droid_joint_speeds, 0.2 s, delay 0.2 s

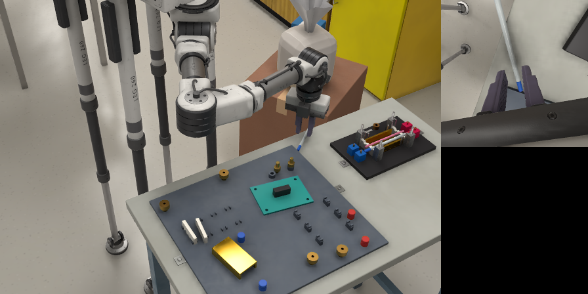R joints 47 91 -91 136 90 -88 -23, 553 119 34, 0 0 -100, 93 37 0, 22. Torso joints 669. Base. Camera 1258 -885 1038, -54 52 -66, 70 72 0

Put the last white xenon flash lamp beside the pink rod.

[-0.07, -0.01, 0.00, 0.00, -0.01, 0.00, 0.07, 0.80, 0.000, 0.000, 0.000, 0.00]
